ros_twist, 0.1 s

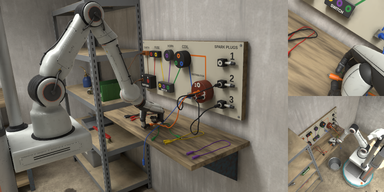R 615 121 763, 9 14 -99, 99 4 10, 12, tips 24 43 154, 24 91 157, 9 62 105, -14 57 94, -30 55 85. Base. Camera -118 -1049 1315, 49 83 -26, 85 -52 -7

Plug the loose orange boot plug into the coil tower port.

twist: {linear: {x: 0.000, y: 0.000, z: 0.000}, angular: {x: 0.00, y: 0.00, z: 0.00}}
gripper: {position: 0.009}
thumb: {thumb_x: 0.000, thumb_y: 0.020, thumb_z: 0.000}
index: {index_x: 0.005, index_y: -0.022, index_z: 0.001}
middle: {middle_x: 0.000, middle_y: 0.000, middle_z: 0.000}
ring: {ring_x: 0.000, ring_y: 0.000, ring_z: 0.000}
little: {little_x: 0.000, little_y: 0.000, little_z: 0.000}
cmd_vel: {linear: {x: 0.000, y: 0.000}, angular: {z: 0.00}}
